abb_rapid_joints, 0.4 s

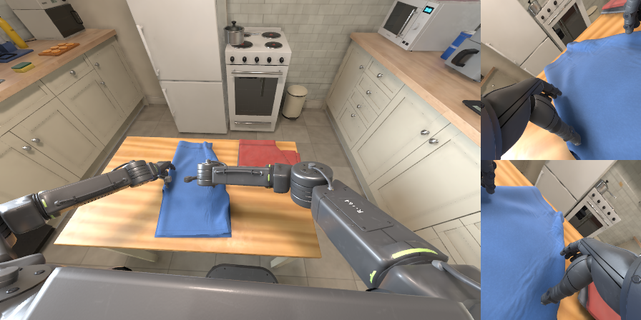R joints 62 -5 -97 74 25 -75 89, 492 144 47, 2 0 -100, 100 6 2, 77, tips 13 -5 104, 18 84 105, 3 85 105, -10 86 103, -24 86 87. L joints 35 70 -66 109 28 -45 63, 478 336 47, 1 0 -100, -100 -6 -1, 78, tips 12 5 105, 18 -84 106, 3 -86 105, -11 -85 102, -24 -85 87. Torso joints 740. Base. Head 4 52. Camera 128 8 643, 61 4 -79, 7 -100 0
T_ROB_R: MoveAbsJ [61.8,-5.0,-97.4,74.4,24.7,-75.2,89.4], vmax, fine, tool0;
T_ROB_R: g_MoveTo 77.3;
T_ROB_R: Set_thumb [12.8,-5.4,104.4];
T_ROB_R: Set_index [17.7,84.0,105.2];
T_ROB_R: Set_middle [3.3,85.0,105.1];
T_ROB_R: Set_ring [-10.4,85.6,102.5];
T_ROB_R: Set_little [-23.5,85.6,87.1];
T_ROB_L: MoveAbsJ [34.6,70.3,-65.6,108.5,27.8,-45.3,63.3], vmax, fine, tool0;
T_ROB_L: g_MoveTo 77.6;
T_ROB_L: Set_thumb [12.4,5.2,104.8];
T_ROB_L: Set_index [17.6,-83.7,105.9];
T_ROB_L: Set_middle [3.1,-86.2,105.4];
T_ROB_L: Set_ring [-10.5,-85.3,102.5];
T_ROB_L: Set_little [-23.6,-84.7,87.4];
Set_torso [739.6];
Set_base [0.0,0.0,0.0];
Set_head [3.9,52.0];

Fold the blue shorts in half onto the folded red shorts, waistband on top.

T_ROB_R: MoveAbsJ [57.8,-5.9,-96.1,70.9,21.0,-72.7,87.9], vmax, fine, tool0;
T_ROB_R: g_MoveTo 64.8;
T_ROB_R: Set_thumb [12.8,6.6,106.1];
T_ROB_R: Set_index [17.7,77.5,106.0];
T_ROB_R: Set_middle [3.3,80.6,105.1];
T_ROB_R: Set_ring [-10.4,81.6,102.5];
T_ROB_R: Set_little [-23.4,82.8,88.7];
T_ROB_L: MoveAbsJ [34.2,68.2,-67.8,105.9,24.5,-43.6,65.6], vmax, fine, tool0;
T_ROB_L: g_MoveTo 69.4;
T_ROB_L: Set_thumb [12.5,-2.9,105.5];
T_ROB_L: Set_index [17.6,-79.4,106.1];
T_ROB_L: Set_middle [3.2,-82.2,105.4];
T_ROB_L: Set_ring [-10.5,-81.7,102.4];
T_ROB_L: Set_little [-23.6,-82.0,89.0];
Set_head [3.8,52.0];
